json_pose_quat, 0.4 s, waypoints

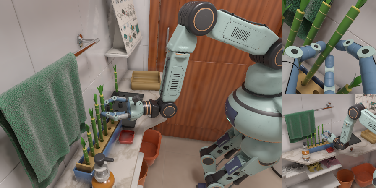R 624 224 177, 95 30 3, 30 -95 0, 21, tips 0 -15 147, 17 11 148, -17 11 147. Base. Camera 420 768 594, 10 -85 -51, -99 -12 1
{"arm": {"position": [0.624, 0.224, 0.177], "rotation": [0.108, -0.688, -0.107, -0.710], "gripper": 0.021, "thumb": [0.000, -0.015, 0.147], "index": [0.017, 0.011, 0.148], "middle": [-0.017, 0.011, 0.147]}, "base": [0.000, 0.000, 0.000]}

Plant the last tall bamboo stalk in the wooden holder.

{"arm": {"position": [0.625, 0.224, 0.138], "gripper": 0.006, "thumb": [0.000, -0.008, 0.144], "index": [0.016, 0.007, 0.147], "middle": [-0.016, 0.008, 0.146]}}
